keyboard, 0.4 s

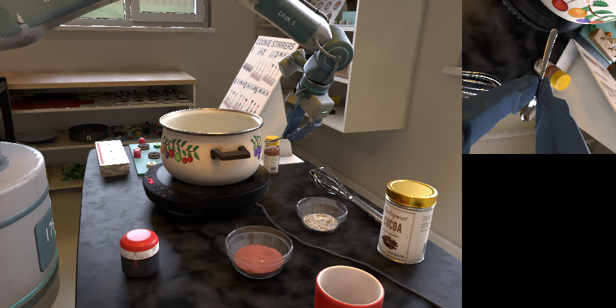R 155 270 955, -24 88 40, -46 -47 76, 4. Base. Camera 397, 1 32 95, 100 -2 0

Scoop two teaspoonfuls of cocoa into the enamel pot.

> a13 r88 s36 k1 e4 j1 x4
